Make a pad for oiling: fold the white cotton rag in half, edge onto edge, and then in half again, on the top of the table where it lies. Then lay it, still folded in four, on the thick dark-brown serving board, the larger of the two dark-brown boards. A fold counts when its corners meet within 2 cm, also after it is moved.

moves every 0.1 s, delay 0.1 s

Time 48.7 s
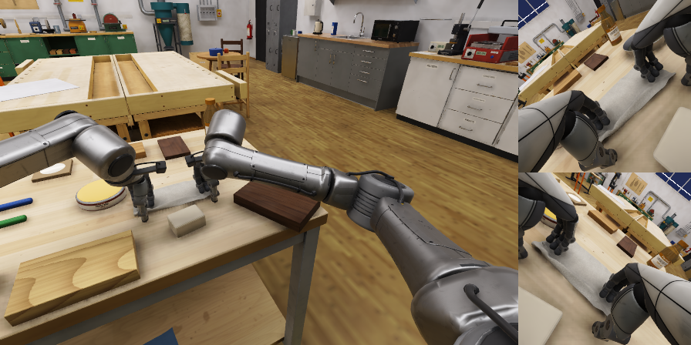C532 R466608398503600495443505582043t514521634i525580635m507581635r489581631e561582355 L430608381502600495528495404043t514479634i525420635m507420635r489419631e387551286

hold
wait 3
R501499497m499500501 L500500498
R502499495i501501501 L501500496
R502499494 L502500494i499499501
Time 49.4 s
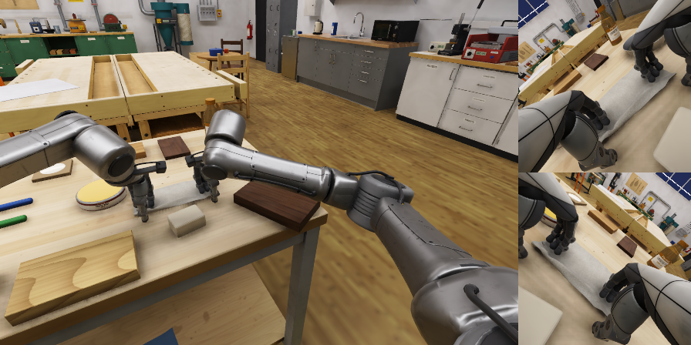C532 R466608398503600496443505582043t514521634i525580635m506581635r489581631e562582354 L430608381502600495528495404043t514479634i525420635m507419635r489419631e387551286

R503500492 L503500493
R504500491i500499499 L503500493
R504500491 L502500493i500501500
R502500493m501500500e503498500 L502500494
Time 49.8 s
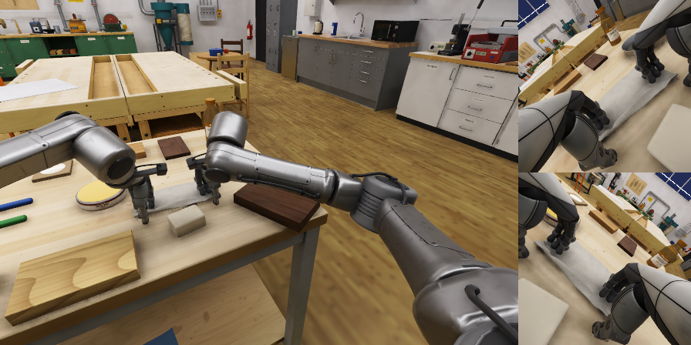C532 R468608395503600496443505582043t514521634i525581635m506581636r489581631e564583354 L431608379502600496528495404044t514479634i524418636m507419636r489419631e385550285

R501500495 L502500495i500502499
Rm501500500 Li500502499
R500499498
hold
